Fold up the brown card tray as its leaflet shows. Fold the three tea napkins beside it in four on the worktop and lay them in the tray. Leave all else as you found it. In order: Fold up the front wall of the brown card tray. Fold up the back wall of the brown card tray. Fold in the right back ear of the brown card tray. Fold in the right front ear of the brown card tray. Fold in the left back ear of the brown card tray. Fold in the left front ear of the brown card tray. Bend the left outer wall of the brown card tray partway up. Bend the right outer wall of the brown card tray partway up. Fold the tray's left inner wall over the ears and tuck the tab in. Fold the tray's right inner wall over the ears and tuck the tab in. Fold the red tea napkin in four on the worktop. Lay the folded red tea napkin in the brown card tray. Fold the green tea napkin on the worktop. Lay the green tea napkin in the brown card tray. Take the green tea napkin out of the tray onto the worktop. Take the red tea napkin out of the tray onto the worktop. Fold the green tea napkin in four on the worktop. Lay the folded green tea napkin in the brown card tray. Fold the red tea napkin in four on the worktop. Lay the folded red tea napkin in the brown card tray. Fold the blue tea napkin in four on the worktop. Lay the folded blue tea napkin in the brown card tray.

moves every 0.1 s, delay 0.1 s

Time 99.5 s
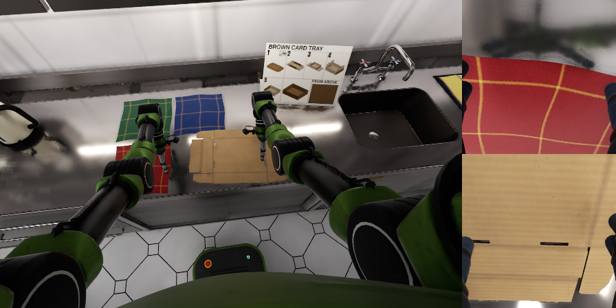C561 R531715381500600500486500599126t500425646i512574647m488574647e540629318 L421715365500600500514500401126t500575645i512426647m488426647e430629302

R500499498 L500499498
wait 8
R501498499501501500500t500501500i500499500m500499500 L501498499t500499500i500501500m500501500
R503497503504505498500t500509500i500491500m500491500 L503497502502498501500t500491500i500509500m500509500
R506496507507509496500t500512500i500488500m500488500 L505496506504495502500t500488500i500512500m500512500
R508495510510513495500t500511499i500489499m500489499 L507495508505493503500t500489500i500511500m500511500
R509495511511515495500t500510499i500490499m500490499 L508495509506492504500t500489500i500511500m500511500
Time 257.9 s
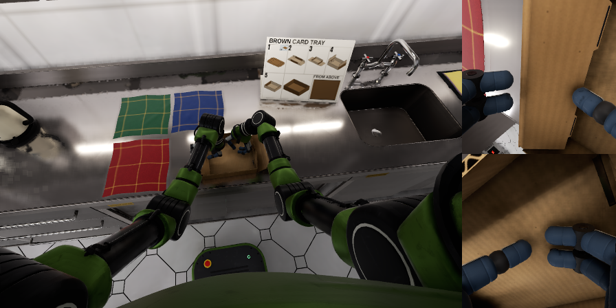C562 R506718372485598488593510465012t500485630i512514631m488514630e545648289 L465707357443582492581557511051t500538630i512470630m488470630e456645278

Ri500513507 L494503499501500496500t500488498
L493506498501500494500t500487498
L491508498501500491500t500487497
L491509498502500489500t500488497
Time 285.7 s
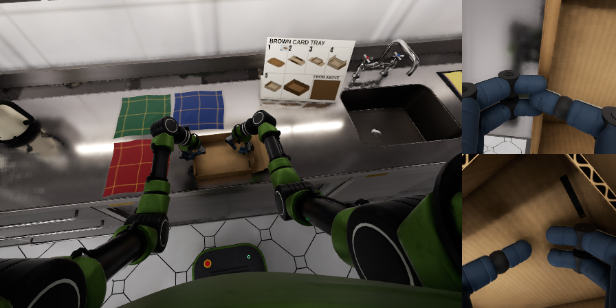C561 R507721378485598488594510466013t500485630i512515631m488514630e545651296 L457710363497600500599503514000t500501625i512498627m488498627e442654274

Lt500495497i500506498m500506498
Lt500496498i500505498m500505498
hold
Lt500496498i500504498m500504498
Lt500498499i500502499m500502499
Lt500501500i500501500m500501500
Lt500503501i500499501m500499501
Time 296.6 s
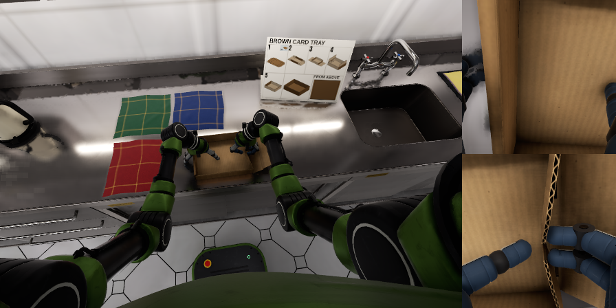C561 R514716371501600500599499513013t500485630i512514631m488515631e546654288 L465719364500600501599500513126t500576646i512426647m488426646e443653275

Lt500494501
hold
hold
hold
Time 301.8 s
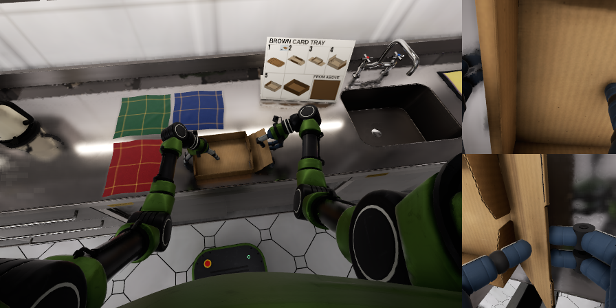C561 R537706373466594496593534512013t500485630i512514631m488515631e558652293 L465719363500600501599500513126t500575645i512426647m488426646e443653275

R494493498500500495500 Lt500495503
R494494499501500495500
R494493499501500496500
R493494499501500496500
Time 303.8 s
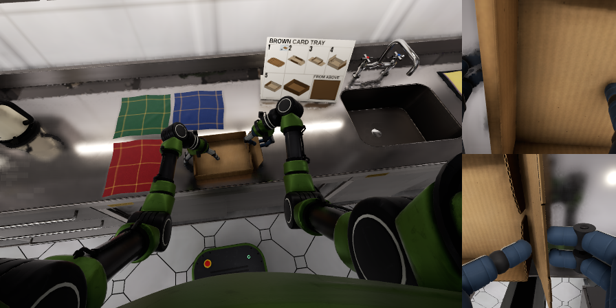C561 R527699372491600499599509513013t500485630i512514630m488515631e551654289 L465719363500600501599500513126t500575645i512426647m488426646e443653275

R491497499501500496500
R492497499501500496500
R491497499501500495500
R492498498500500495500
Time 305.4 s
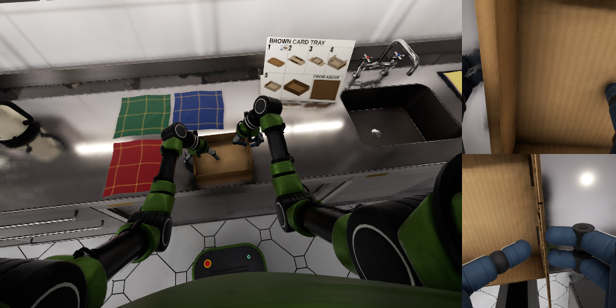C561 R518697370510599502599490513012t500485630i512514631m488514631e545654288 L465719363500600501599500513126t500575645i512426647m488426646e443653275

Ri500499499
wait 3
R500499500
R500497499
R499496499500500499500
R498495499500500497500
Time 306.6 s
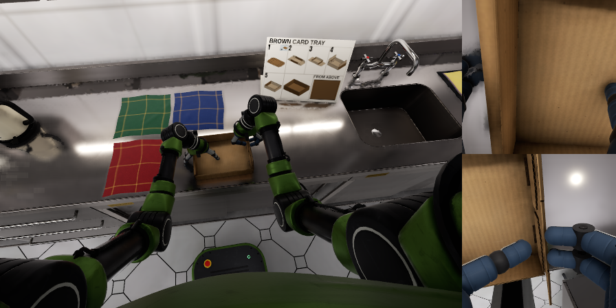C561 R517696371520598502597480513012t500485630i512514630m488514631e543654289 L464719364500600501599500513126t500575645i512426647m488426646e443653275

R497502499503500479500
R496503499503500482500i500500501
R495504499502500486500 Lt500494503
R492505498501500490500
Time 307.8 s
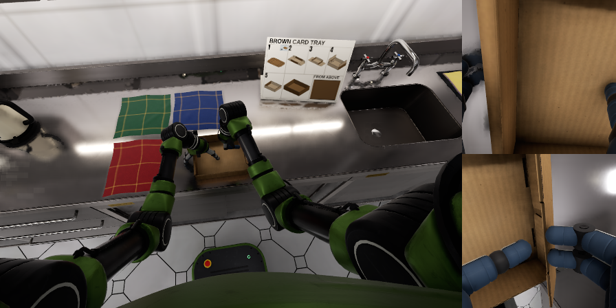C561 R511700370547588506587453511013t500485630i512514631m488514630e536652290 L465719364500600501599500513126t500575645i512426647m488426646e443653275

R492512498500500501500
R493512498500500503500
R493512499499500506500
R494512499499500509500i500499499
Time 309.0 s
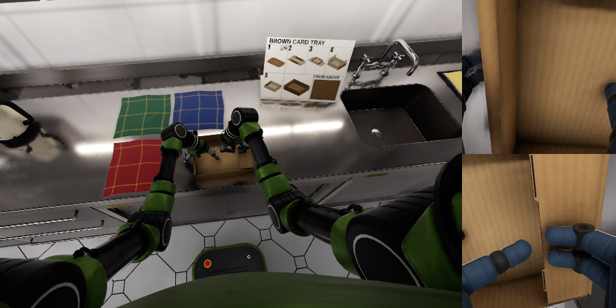C561 R506709369519598503597481513012t500485630i512514630m488514630e540653288 L465719364500600501599500513126t500575646i512426647m488426646e443653275

hold
R500501500
Ri500501500
hold
R501500500500500502500i500501501m500500501 Lt500493503
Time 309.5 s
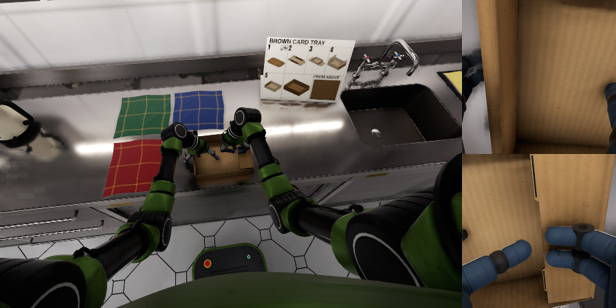C561 R505710369516599502598484513012t500485630i512514630m488513630e541654288 L465719364500600501599500513126t500575646i512426647m488426646e443653275

R501500500499500507500
R502499500499500513500m500501501
R505499501498500517500
R508498501498500519500
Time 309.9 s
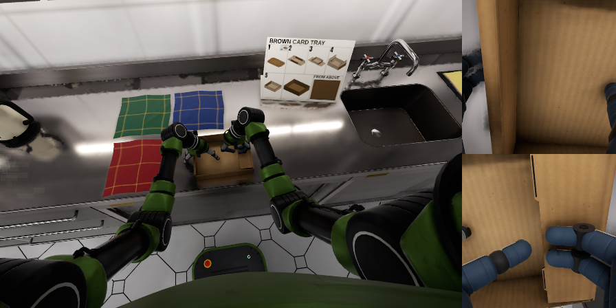C561 R506709369509600501599491513012t500485630i512514631m488513631e542654288 L465719364500600501599500513126t500575646i512426647m488426646e443653275

R511498501498500517500
R512498501498500514500 Lt500493502
R513499501499500508500m500502500
R512500501499500502500
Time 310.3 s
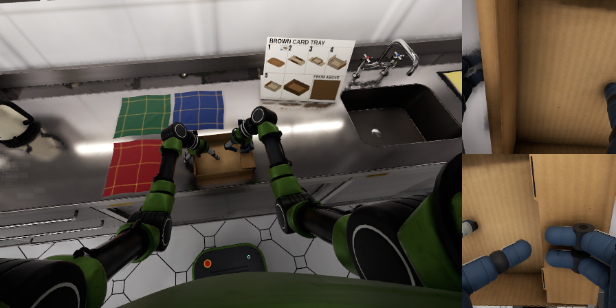C561 R508708370492600499599508513011t500485630i512514630m488513630e545654287 L465719364500600501599500513126t500575645i512426647m488426646e443653275

R510502501501500493500
R507502501502500486500m500502501
R504503500503500481500
R502503500503500479500
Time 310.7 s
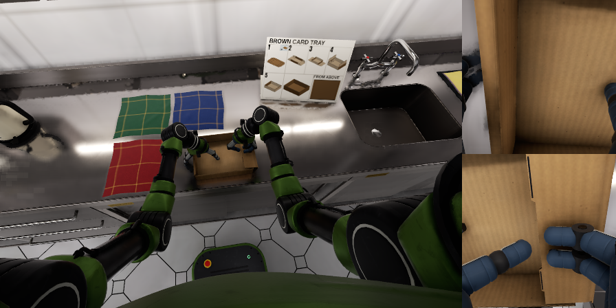C561 R511709370499600500599501513012t500485630i512513630m488514630e545654287 L465719364500600501599500513126t500575645i512426647m488426646e443653275

R501503500503500478500m500502502 Lt500494503
R502503500503501479500
R502503500502501484500i500502502
Ri500503502
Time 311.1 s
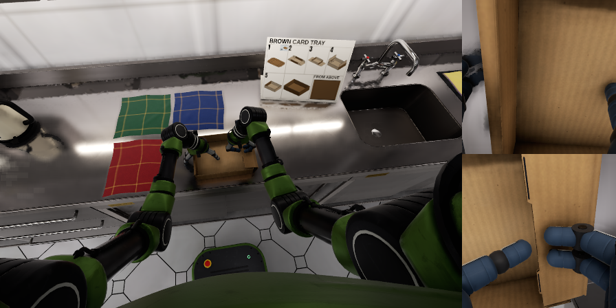C561 R512709370521598503597478513012t500485630i512513630m488514630e542654288 L465719364500600501599500513126t500575645i512426647m488426646e443653275

hold
Lt500493503
R501501499i500503502
hold
R501501499500500501500m500502502 Lt500493503
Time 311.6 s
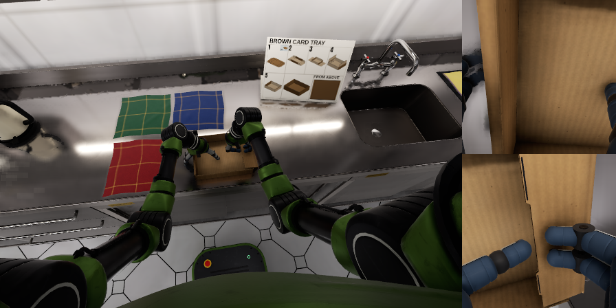C561 R512709370527596504595473512012t500485630i512514630m488514630e541654288 L465719364500600501599500513126t500575646i512426647m488426646e444653275

R501501499499499508500
R501500499497499515500
R502499499496500521500
R502499499496500524500i500501501
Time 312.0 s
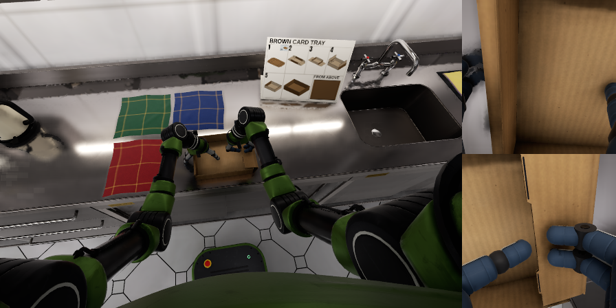C561 R512709370519598503597481513013t500485630i512515631m488515631e542654288 L465719364500600501599500513126t500575646i512426647m488426646e444653275

R504499499497500524500
R505499499497500522500i500500501
R507499500498500517500m500501501 Lt500493502
R508500500498500511500i500500501
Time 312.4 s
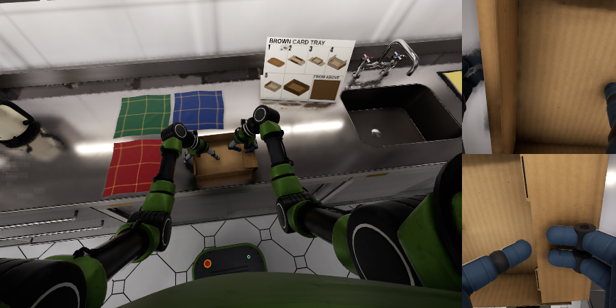C561 R512708370495600499599505513013t500485630i512515631m488514631e546654287 L465719364500600501599500513126t500575646i512426647m488426646e443653275

R508501501
R507501500
R506501500
Ri500502501
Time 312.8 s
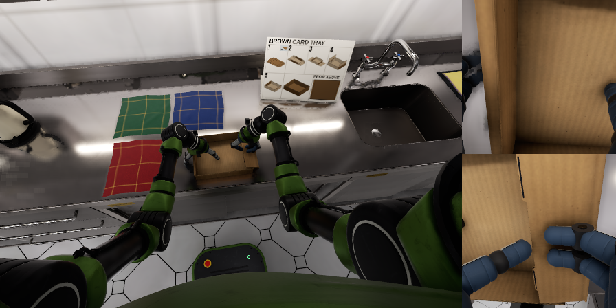C561 R514708370488599498598512513012t500485630i512513631m488514631e547654288 L465719364500600501599500513126t500575645i512426647m488426646e443653275

hold
hold
hold
R498501499500501501500
R496501499m500502501
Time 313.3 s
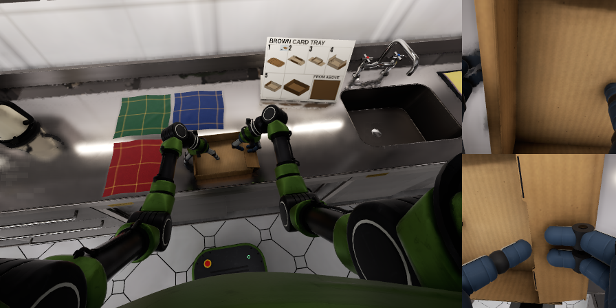C561 R515708370488599498598512513012t500485630i512513631m488514631e548654288 L465719364500600501599500513126t500575645i512426647m488426646e443653275

R492501499501501500500i500502501
R489501498501501499500 Lt500494503
R486502498501501498500i500501500
R485503497500500497500m500499500
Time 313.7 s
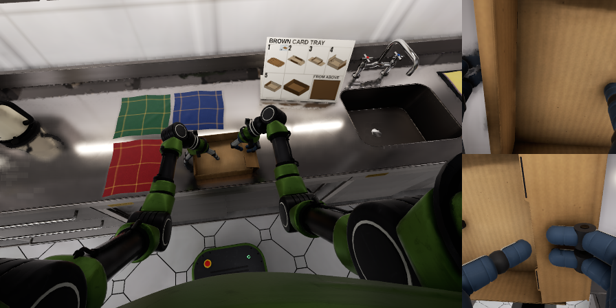C562 R514704365489599499599512512014t500485630i512515631m488516631e547651282 L465715358500600501599500513126t500575645i512426647m488426646e443650270

R486504497500500496500
R487504498501500496500m500498500
R491504498501500497500i500499501
hold
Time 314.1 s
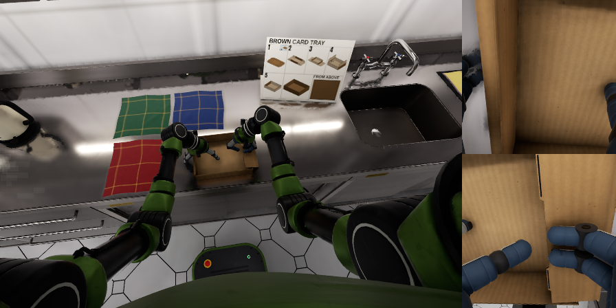C561 R509708370493600499599507512014t500485630i512516630m488515630e545654287 L465719364500600501599500513126t500575646i512426647m488426646e443653275

hold
Ri500498501
R498503499m500499501
hold
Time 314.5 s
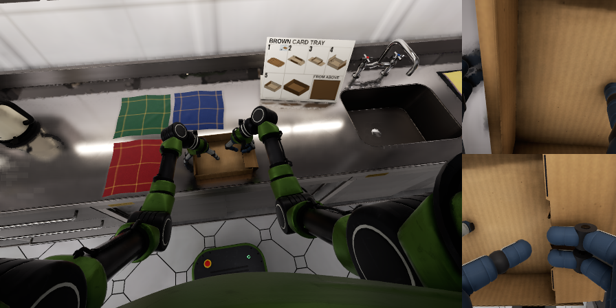C561 R508708370495600500599505512013t500485630i512515630m488515630e545654287 L464719364500600501599500513126t500575646i512426647m488426646e443653275

Ri500498501m500499501
hold
Lt500495502
R499502499499500502500
R500499499498500506500m500499502
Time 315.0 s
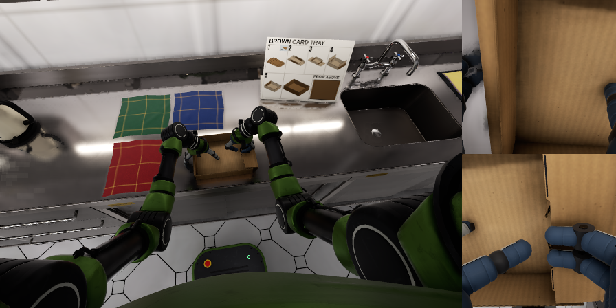C561 R508708370495600500599505512012t500485630i512514630m488514630e545654287 L464719364500600501599500513126t500575646i512426647m488426646e443653275

R501496499497500510500
R502493499497500514500
R502491499497500514500
R502490499498500513500i500501500
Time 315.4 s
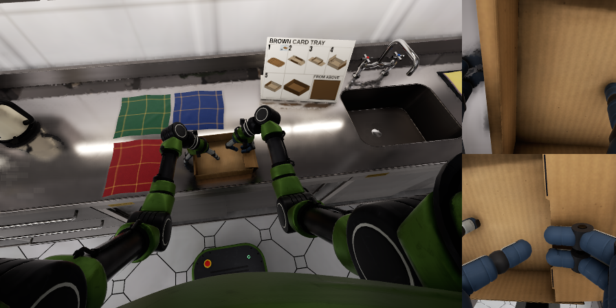C561 R508707370487599498598513512011t500485630i512513631m488513631e546654288 L465719364500600501599500513126t500575646i512426647m488426646e443653275

R500491499499500511500m500501500 Lt500494502
R497493499499500508500
R494496499
R492499499
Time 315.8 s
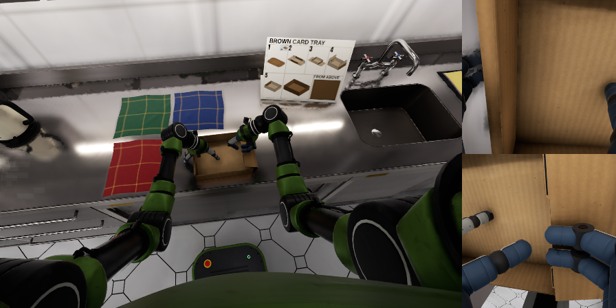C561 R508704369474597496596526512012t500485630i512514631m488513631e548654287 L465719364500600501599500513126t500575645i512426647m488426646e443653275

R491500499500500500500
R490502498501500498500m500501499
R492502498501500497500i500500499
hold
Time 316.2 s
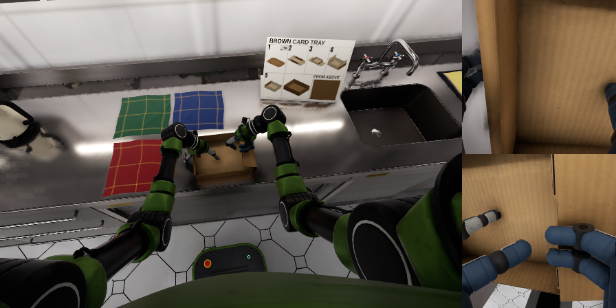C561 R506704369473596496596527512012t500485630i512514631m488514631e547654288 L465719364500600501599500513126t500575645i512426647m488426646e443653275

hold
hold
R499500500 Lt500494503
hold
hold
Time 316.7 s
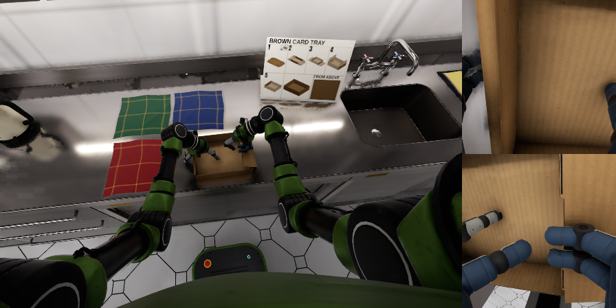C561 R504705369476597496596525512012t500485630i512514630m488514630e547654287 L465719364500600501599500513126t500575645i512426647m488426646e443653275

Rm500500501
hold
R500501500
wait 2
Lt500494502
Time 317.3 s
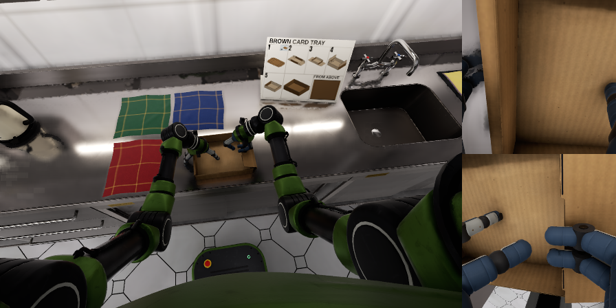C561 R504705369476597496596525512012t500485630i512514630m488514631e547654287 L465719364500600501599500513126t500575646i512426647m488426646e443653275

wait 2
R502500500500500502500
R504499500500500503500
R507499501
R509499501
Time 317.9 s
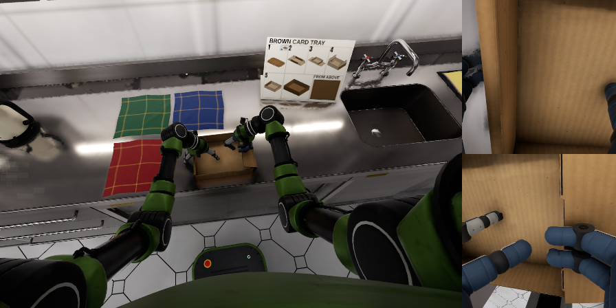C561 R505704369474596497596526512012t500485630i512514630m488513631e547654287 L465719364500600501599500513126t500575645i512426647m488426646e443653275

R511500501
R511500501
R511501501500500498500
R510502501500500495500
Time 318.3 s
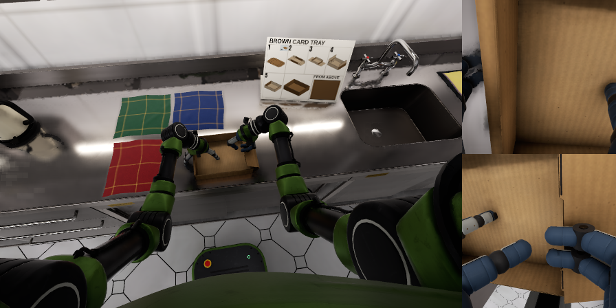C561 R508704369473596497595527512012t500485630i512514630m488513630e548654287 L465719364500600501599500513126t500575645i512426647m488426646e443653275

R508502501i500500501m500502501
R505502501501500496500
R502501500i500501501
hold
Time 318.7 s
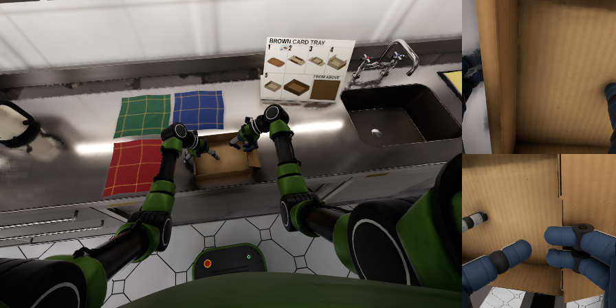C561 R511705370478597497597523512011t500485630i512513630m488513631e548654288 L465719364500600501599500513126t500575645i512426647m488426646e443653275

Rm500502501
hold
R500499500t500496500i500505501m500507501 Lt500494503
R500494499500499501500t500488500i500516500m500517500
R500488499t500483500i500520500m500521500
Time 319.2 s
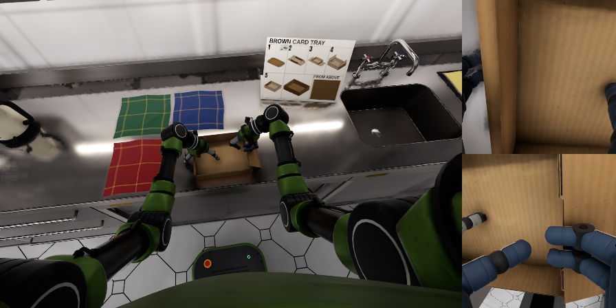C561 R511705370478598497597522512014t500484630i512515631m488515631e548654287 L465719364500600501599500513126t500575645i512426647m488426646e443653275

R501481500t500487500i500521499m500522499
R502477500i500516498m500516498
R505475500499500501500
R508476501499500502500i500498500m500503499
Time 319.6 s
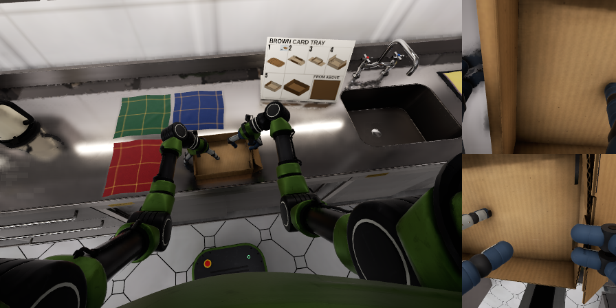C561 R511700370478597497597523513053t500468630i512537630m488538630e548654288 L465719364500600501599500513126t500575646i512426647m488426646e443653275

R513480501499500505500i500492501m500494501 Lt500494502
R519486502499500507500m500491502
R525493503499500511500i500495501m500492502
R530500504498500513500m500495501
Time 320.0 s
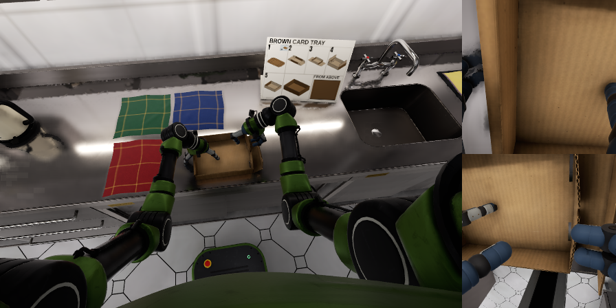C561 R514693370474596496596527513051t500467630i512534630m488536630e550654289 L465719364500600501599500513126t500575646i512426647m488426646e443653275

R532508504498500515500
R532513504498500516500
R529517504498500515500 Lt500494502
R525519503498500514500
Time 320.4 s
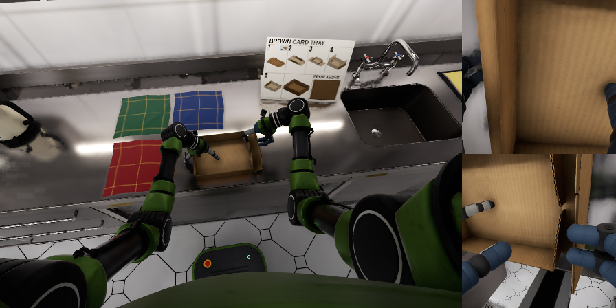C561 R523695371460591494591541512048t500467630i512532631m488532631e554653290 L465719364500600501599500513126t500575646i512426647m488426646e443653275

R520518502498500511500
R515514502499500508500
R509509501500500505500
hold
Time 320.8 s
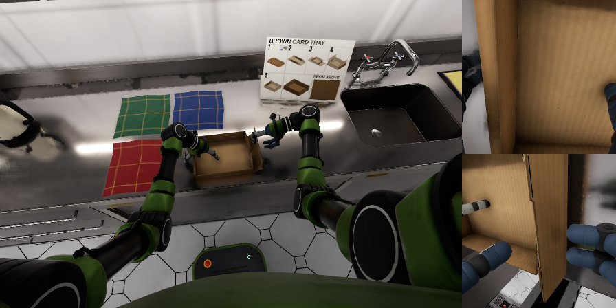C562 R530696366447585493584553511047t500467630i512532631m488532631e558648288 L465715358500600501599500513126t500575645i512426647m488426646e443650270

hold
hold
hold
R503498500499500500500t500501500i500499500m500499500
R508498500499501501500t500508497i500494498m500494498
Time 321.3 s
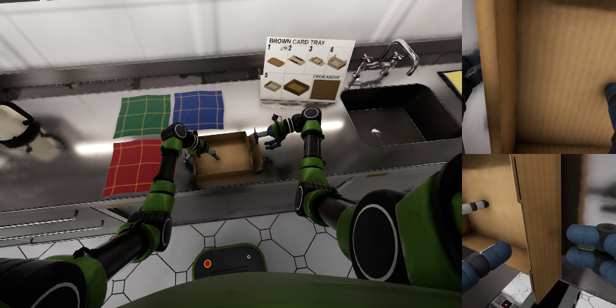C561 R531701372446584493583555511047t500467630i512532631m488532631e559651295 L465719364500600501599500513126t500575645i512426647m488426646e443653275

R514499501499501502500t500502499i500498499m500498499 Lt500495503
R517503502499501503500t500509496i500492498m500492498
R517508502t500499501i500500501m500500501
R515513502
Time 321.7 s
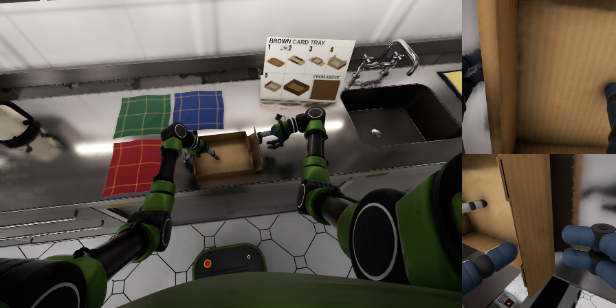C561 R535701373444582493582557510035t500474627i512526629m488526629e560650296 L464719364500600501599500513126t500575646i512426647m488426646e443653275

R510517501
R505519500 Lt500494502
R498516499
R492511498
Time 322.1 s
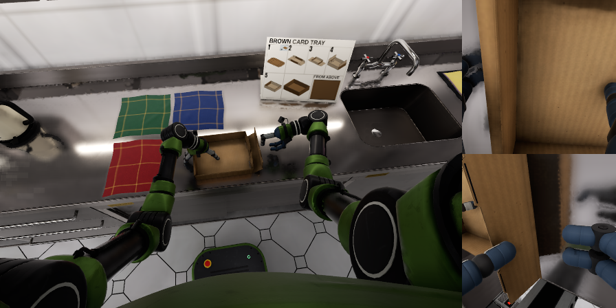C562 R539702368443582493581558509040t500471629i512528630m488528631e563645293 L465715358500600501599500513126t500575646i512426647m488426646e443650270

R487504498
R485498497
R483495498
R481494497
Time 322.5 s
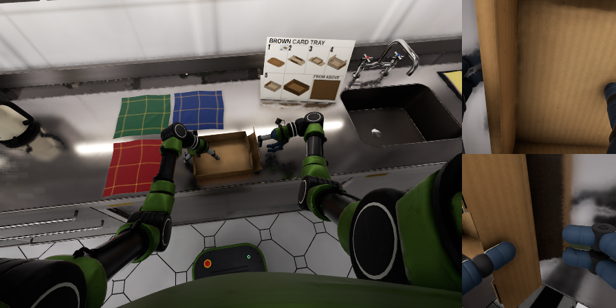C562 R535704367443582493581557509040t500471629i512528630m488528631e562646292 L465715358500600501599500513126t500575646i512426647m488426646e443650270

R479495497
R479496496t500500501 Lt500495502
R478498497
R478500496
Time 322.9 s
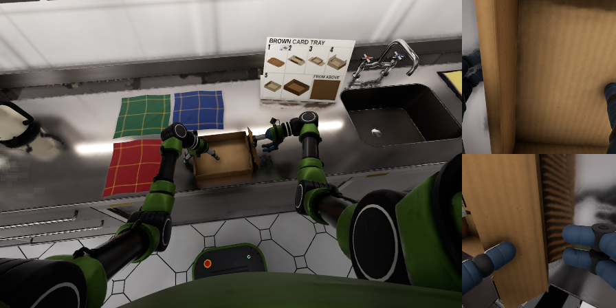C562 R529703366443582493581557509040t500471629i512528630m488528631e559647290 L465715358500600501599500513126t500575646i512426647m488426646e443650270

R479502496
R479503497t500499500
R481504497501500499500
R482505497501500498500
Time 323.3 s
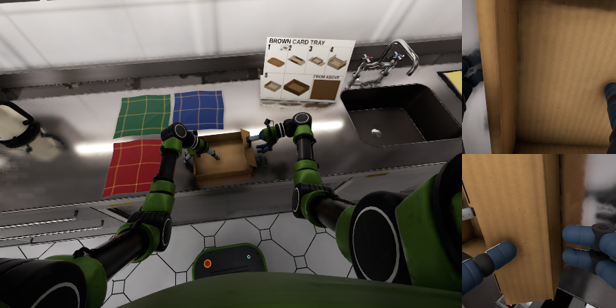C561 R522707371443582492581557510039t500472630i512528630m488528631e557652294 L464719364500600501599500513126t500575646i512426647m488426646e443653275

R484506497501500495500
R486506498501500493500t500499500
R488506498501500490500
R491505499501500489500t500498500
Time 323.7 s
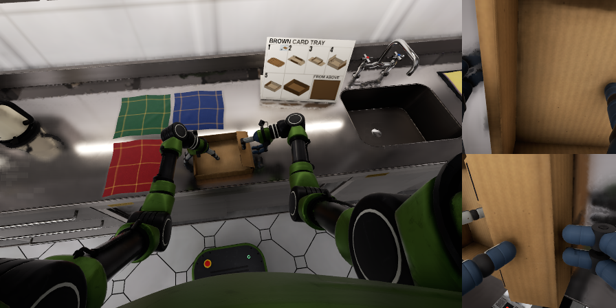C561 R517709371447585493584553510040t500471629i512528630m488528631e554652292 L464719364500600501599500513126t500575646i512426647m488426646e443653275

R494504499502500489500
R497504499502500490500t500499501
R498503499501500493500
Lt500495502
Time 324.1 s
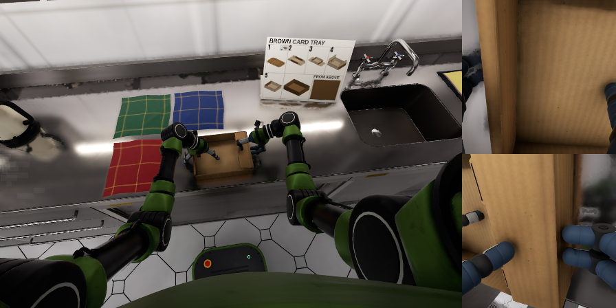C561 R516710370458590494590543511041t500470629i512528630m488528631e552653291 L465719364500600501599500513126t500575646i512426647m488426646e443653275

R500501500500500498500
hold
R500500500
Rt500501500
